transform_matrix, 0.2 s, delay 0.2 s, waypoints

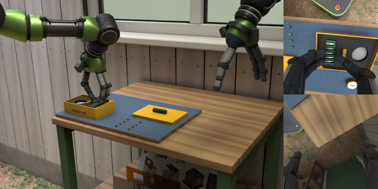R 644 -187 989, 0 0 -100, 100 0 0, 126, tips 0 -75 146, 12 74 147, -12 74 147. L 414 235 874, 1 -5 -100, -43 90 -5, 22, tips 0 20 145, 12 -19 147, -12 -19 147. Base. Camera 9 -823 1237, 46 84 -31, 87 -49 -4
right matrix: 0.000 1.000 -0.003 0.644 1.000 0.000 0.000 -0.187 0.000 -0.003 -1.000 0.989; gripper: 0.126; thumb: 0.000 -0.075 0.146; index: 0.012 0.074 0.147; middle: -0.012 0.074 0.147
left matrix: -0.902 -0.432 0.011 0.414 -0.432 0.901 -0.045 0.235 0.010 -0.046 -0.999 0.874; gripper: 0.022; thumb: 0.000 0.020 0.145; index: 0.012 -0.019 0.147; middle: -0.012 -0.019 0.147
base: 0.000 0.000 0.000

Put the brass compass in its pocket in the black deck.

right matrix: 0.000 1.000 -0.002 0.644 1.000 0.000 0.000 -0.187 0.000 -0.002 -1.000 0.990
left matrix: -0.978 -0.208 0.000 0.449 -0.208 0.978 -0.026 0.297 0.006 -0.025 -1.000 0.885; gripper: 0.023; index: 0.012 -0.020 0.147; middle: -0.012 -0.020 0.147
base: 0.000 0.000 -0.001
